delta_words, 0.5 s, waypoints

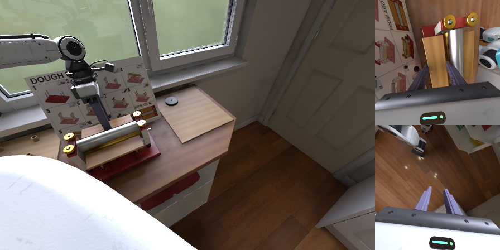R 440 301 0, 0 100 0, 28 0 96, 40. L -304 385 384, 11 97 -20, 49 -23 -84, 57. Head 30 45. Camera 1362, 0 71 71, 100 0 0

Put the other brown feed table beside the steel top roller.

R right 0 L right 4 down 16 near 7 tipaway 5 tipleft 3 close 10
